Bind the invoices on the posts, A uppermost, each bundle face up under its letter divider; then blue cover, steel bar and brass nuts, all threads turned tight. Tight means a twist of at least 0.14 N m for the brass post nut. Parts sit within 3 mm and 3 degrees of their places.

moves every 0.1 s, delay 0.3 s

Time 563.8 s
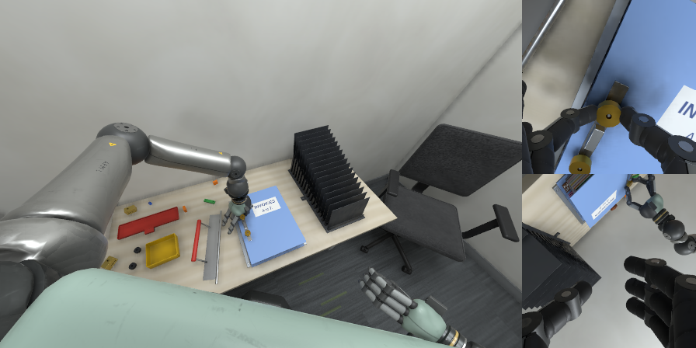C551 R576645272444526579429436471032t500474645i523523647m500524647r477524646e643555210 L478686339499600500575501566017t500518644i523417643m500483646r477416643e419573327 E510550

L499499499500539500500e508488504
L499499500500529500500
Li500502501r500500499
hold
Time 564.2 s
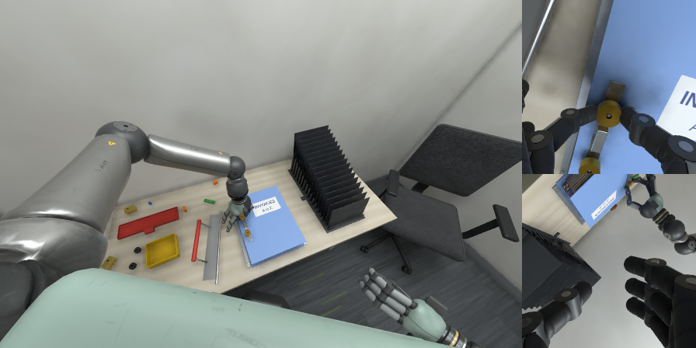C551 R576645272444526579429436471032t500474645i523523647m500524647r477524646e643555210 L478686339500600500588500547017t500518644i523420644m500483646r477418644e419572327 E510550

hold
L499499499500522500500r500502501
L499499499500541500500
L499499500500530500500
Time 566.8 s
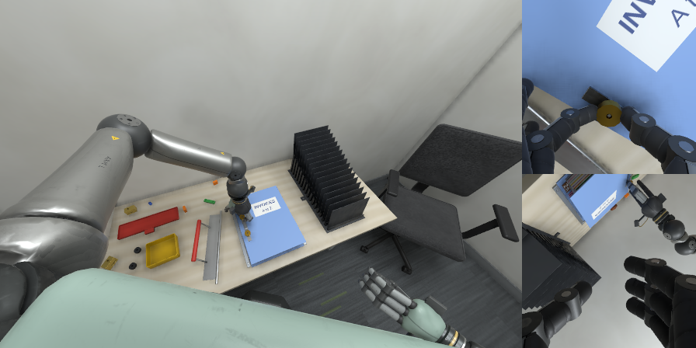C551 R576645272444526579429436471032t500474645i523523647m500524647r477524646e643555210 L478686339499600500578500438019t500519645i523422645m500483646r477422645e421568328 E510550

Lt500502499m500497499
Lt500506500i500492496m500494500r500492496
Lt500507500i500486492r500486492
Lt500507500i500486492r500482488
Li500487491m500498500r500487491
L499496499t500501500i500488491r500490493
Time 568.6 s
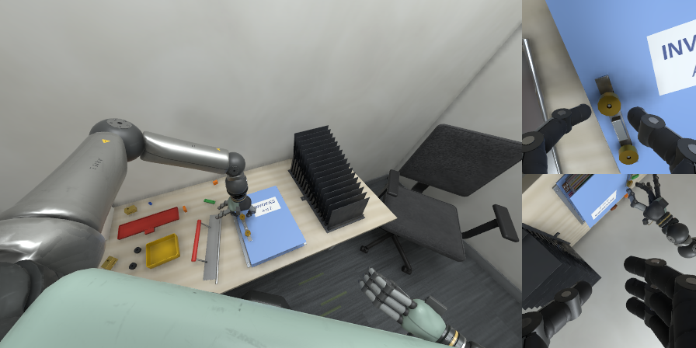C551 R576645272444526579429436471032t500474645i523523647m500524647r477524646e643555210 L478681338500600500600500504035t500527644i523398629m500475646r477398629e417571327 E510550

L499499499500463500500
L499501499500477500500
L499502500
hold
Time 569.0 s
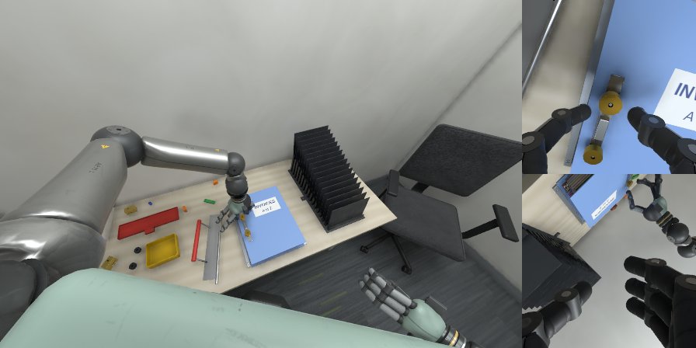C551 R576645272444526579429436471032t500474645i523523647m500524647r477524646e643555210 L478682338500600500580500561035t500527644i523398629m500475646r477397629e415575326 E510550

L499500499
hold
hold
L500501500
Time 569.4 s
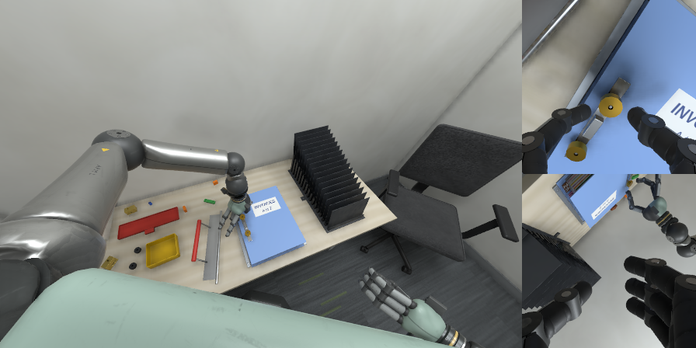C551 R576645272444526579429436471032t500474645i523523647m500524647r477524646e643555210 L478682338500600500566500575035t500527644i523398629m500475646r477397629e415576325 E510550

L500503501
L500505500
L499507499
L499506499
L499504500
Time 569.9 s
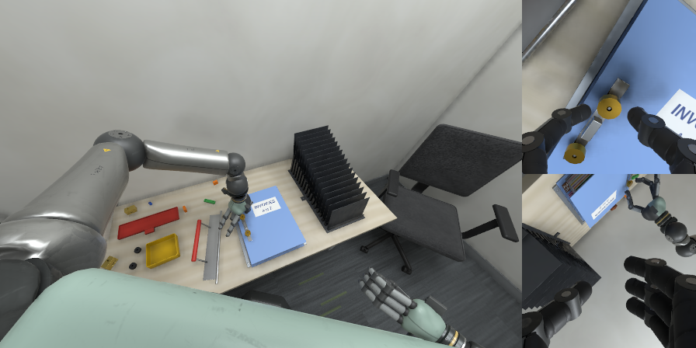C551 R576645272444526579429436471032t500474645i523523647m500524647r477524646e643555210 L478683339500600500566501575035t500527644i523398629m500475646r477397629e416577325 E510550

hold
L498500499
hold
hold
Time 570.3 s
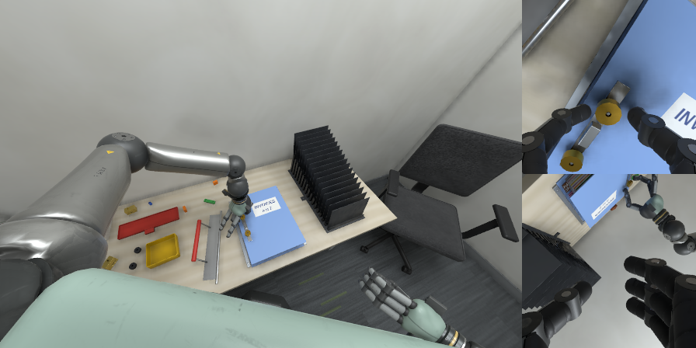C551 R576645272444526579429436471032t500474645i523523647m500524647r477524646e643555210 L479686339500600500566500575035t500527644i523398629m500475646r477397629e416578325 E510550

Lt500499500m500501500
Lt500496500m500505500
Lt500492500m500508500
Lt500490500m500510500
Lt500497500m500505499r500501501
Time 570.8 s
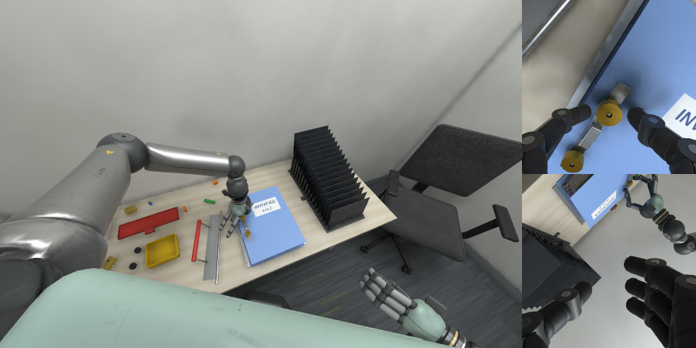C551 R576645272444526579429436471032t500474645i523523647m500524647r477524646e643555210 L478686339500600500566500575034t500527644i523398629m500475646r477397629e416578325 E510550

Lt500489496i500503503m500519492r500505504
Lt500478490i500505504m500533482r500506505
Lt500472485i500506505m500541474r500506505
Lt500473486i500506505m500539475r500506505
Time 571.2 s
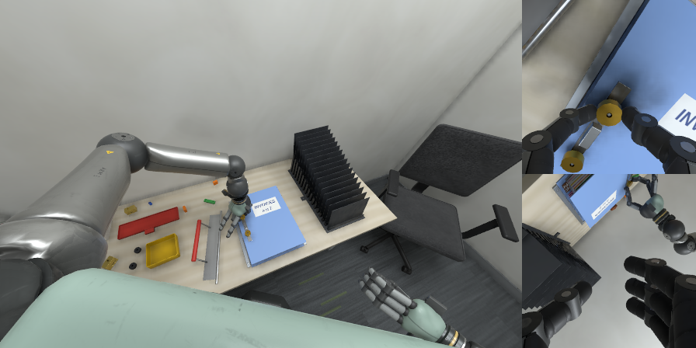C551 R576645272444526579429436471032t500474645i523523647m500524647r477524646e643555210 L478686339500600500566500575021t500521645i523398629m500482647r477398630e416578325 E510550

Lt500472485i500506505m500541474r500506505
Lt500472486i500507505r500507505
Li500507504r500506504
L499499499501501500500i500507504
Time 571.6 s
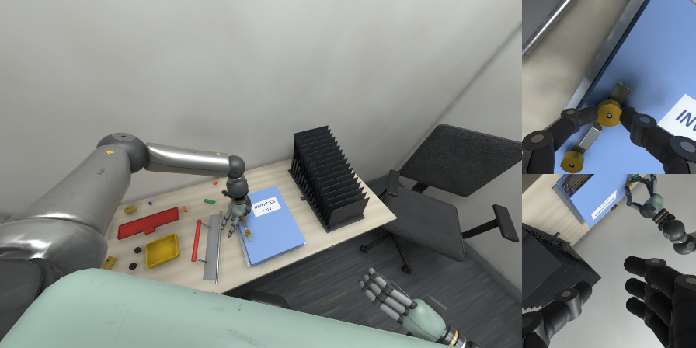C551 R576645272444526579429436471032t500474645i523523647m500524647r477524646e643555210 L478686339500600499566501575017t500519644i523404635m500484645r477405636e416578325 E510550

L499499500501510500500i500507504r500504502
L499499500500517500500i500507504r500504502e503492503
L499499500500513500500i500507504r500504502
Li500506503r500505502
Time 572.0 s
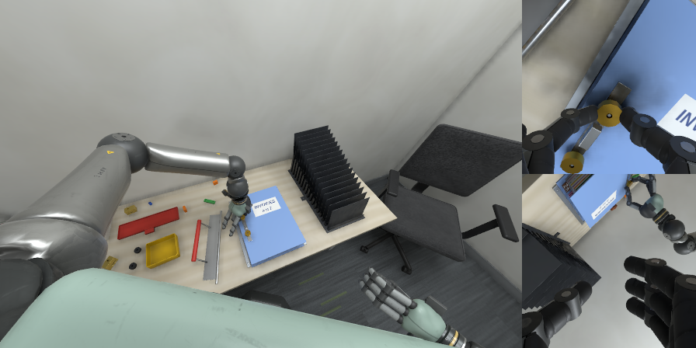C551 R576645272444526579429436471032t500474645i523523647m500524647r477524646e643555210 L478686339500600500567500574017t500519644i523413640m500484645r477412640e416579325 E510550

hold
Lr500505502
L499499499500502499500
L499499499500511499500
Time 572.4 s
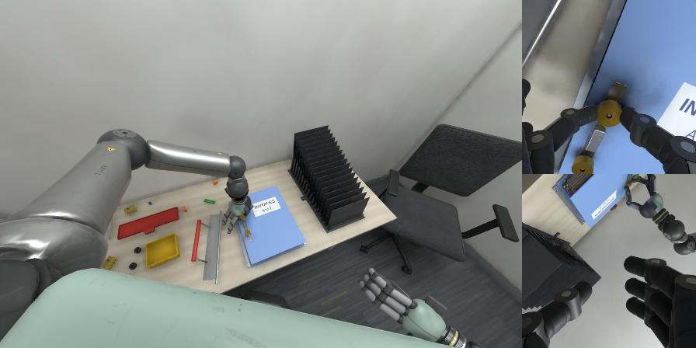C551 R576645272444526579429436471032t500474645i523523647m500524647r477524646e643555210 L478686339499600500577501563017t500519644i523421645m500484645r477419643e417576326 E510550

L499499500500519500500
L499499500500515500500
hold
hold
L499499499t500478491m500533483
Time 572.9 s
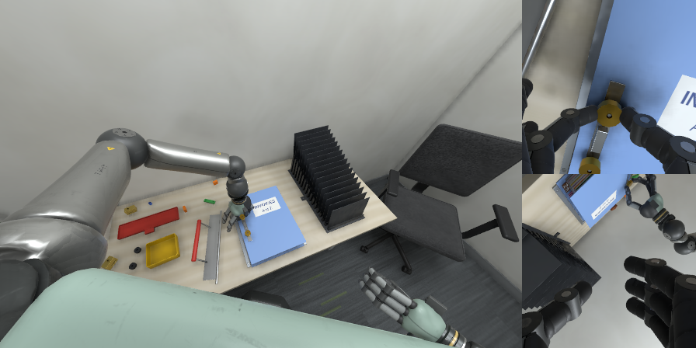C551 R576645272444526579429436471032t500474645i523523647m500524647r477524646e643555210 L478686339500600500586500551017t500519644i523422645m500484645r477421644e417576326 E510550

Lt500492498m500512496
Lt500501500m500500501
L499499499m500499500
hold
Lt500500499m500500499
Lt500502499m500499499
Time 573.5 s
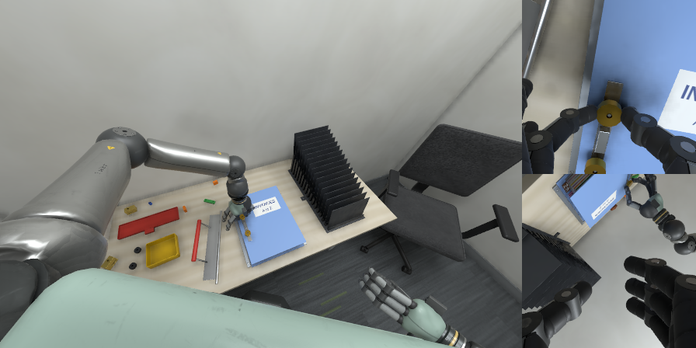C551 R576645272444526579429436471032t500474645i523523647m500524647r477524646e643555210 L478686339500600500588500548020t500520644i523422645m500482646r477421644e417575326 E510550

Lt500508500i500492496m500493499r500492496
Lt500513501i500486492m500487500r500484491
Lt500512501i500482488r500484490
Lt500508501i500487491r500486490
Li500490492r500490493
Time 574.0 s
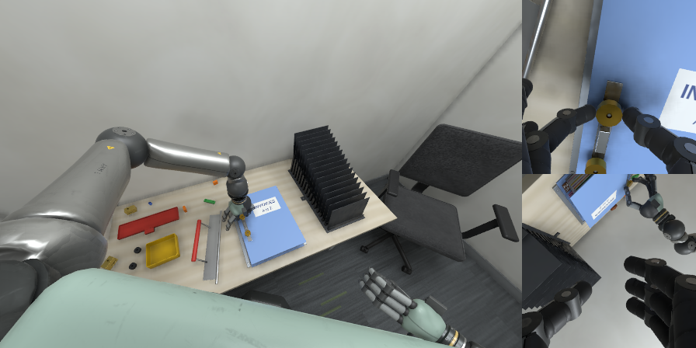C551 R576645272444526579429436471032t500474645i523523647m500524647r477524646e643555210 L478686339500600500588500547027t500523644i523420644m500479646r477420644e417575326 E510550

Lt500501500i500494495
L499499499i500495496r500496497
L499497499i500497498
L499493500
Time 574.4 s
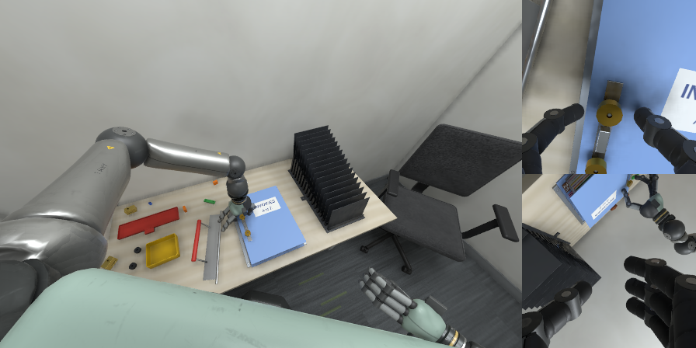C551 R576645272444526579429436471032t500474645i523523647m500524647r477524646e643555210 L478686339500600500588500547049t500534645i523403633m500468646r477401632e417575326 E510550

L499488500
L498482499500498500500
L496477498500496500500
L492474497500490500500
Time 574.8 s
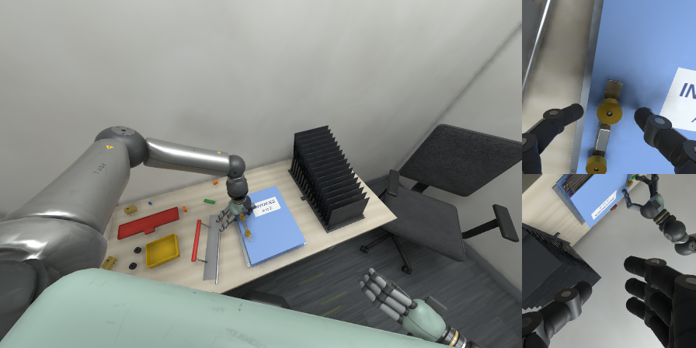C551 R576645272444526579429436471032t500474645i523523647m500524647r477524646e643555210 L478685339500600500588500547049t500534645i523397629m500467646r477397629e417574326 E510550

L487472495500483500500
L482469493500476500500
L479469492500471500500e477484492
L479470492500470500500e478476492
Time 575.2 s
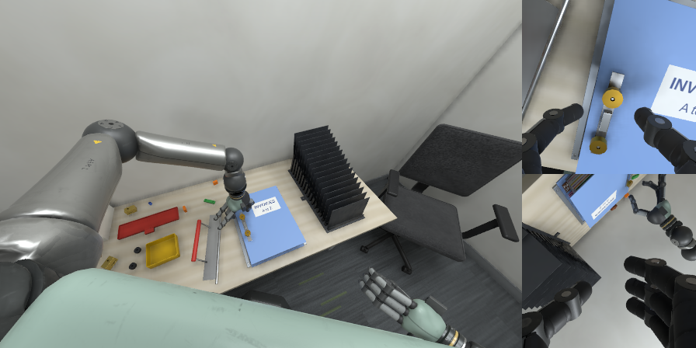C551 R576645272444526579429436471032t500474645i523523647m500524647r477524646e643555210 L477675338500600500584500554049t500534645i523398629m500467646r477397629e413570326 E510550

L480473493500472500500e481477492
Re500500501 L486480495500479500500e488481494
L490487496500487500500e495485496
L495494498500494500500e500489499
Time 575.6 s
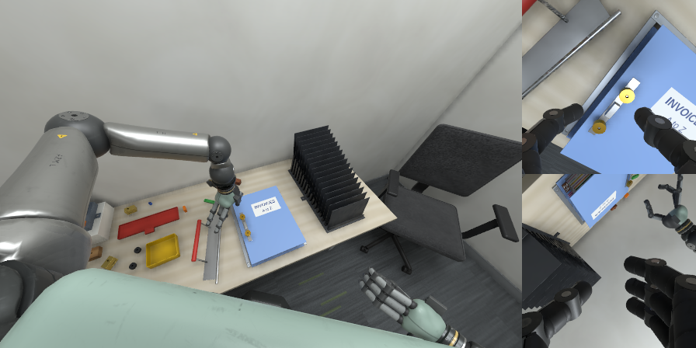C551 R576645272444526579429436471032t500474645i523523647m500524647r477524646e644555210 L469662335500600500556500583049t500534645i523398629m500467646r477397629e403562322 E510550

L498498499e500496500
hold
hold
hold
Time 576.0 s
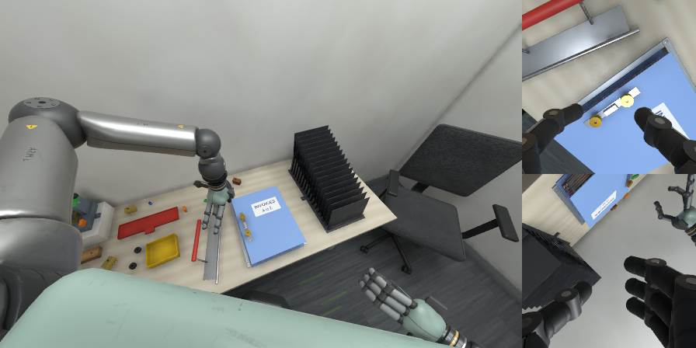C551 R576645272444526579429436471032t500474645i523523647m500524647r477524646e644555210 L464656334500600500536500593049t500534645i523398629m500467646r477397629e399555320 E510550

hold
hold
hold
hold
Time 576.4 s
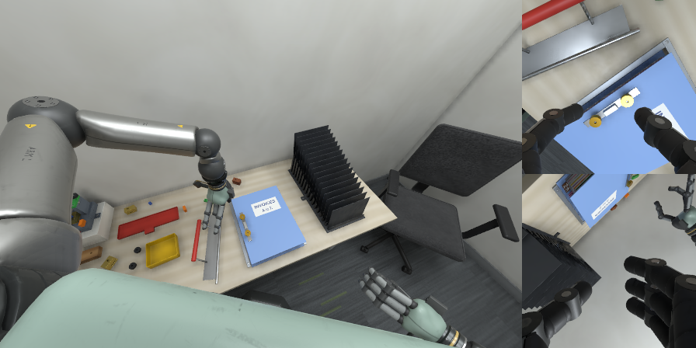C551 R576645272444526579429436471032t500474645i523523647m500524647r477524646e644555210 L464656334500600500536500593049t500534645i523398629m500467646r477397629e399555320 E510550

hold
hold
hold
hold
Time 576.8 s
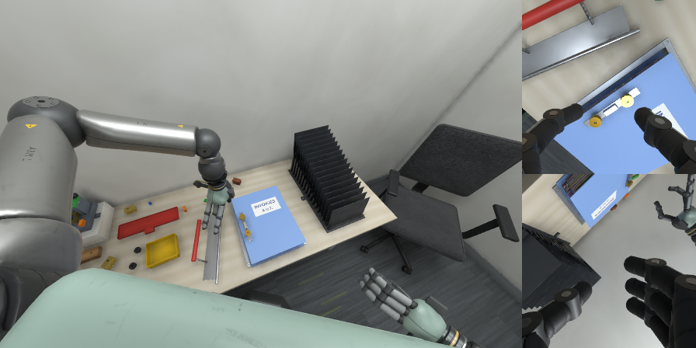C551 R576645272444526579429436471032t500474645i523523647m500524647r477524646e643555210 L464656334500600500536500593049t500534645i523398629m500467646r477397629e399555320 E510550

done
